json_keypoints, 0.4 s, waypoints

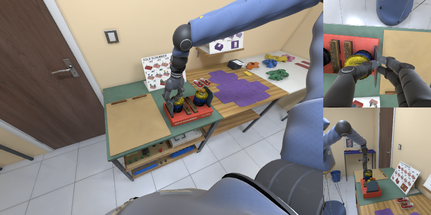R 619 -188 962, 0 6 -100, -15 99 6, 0, tips 0 -10 176, 15 10 177, -15 10 177. Head -12 47. Camera 134 -21 1452, 67 -14 -73, -21 -98 0
{"arm": {"points": [618.5, -195.8, 1082.0, 620.5, -198.1, 961.7, 617.5, -178.3, 962.9], "thumb": [0.0, -10.4, 175.6], "index": [15.2, 10.4, 177.4], "middle": [-15.2, 10.1, 177.3]}, "head": [-0.209, 0.819]}

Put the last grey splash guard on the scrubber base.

{"arm": {"points": [618.5, -197.0, 1077.7, 620.7, -199.3, 957.3, 617.7, -179.6, 958.5], "thumb": [0.0, -5.9, 174.0], "index": [15.2, 5.1, 175.7], "middle": [-15.2, 5.8, 175.4]}}
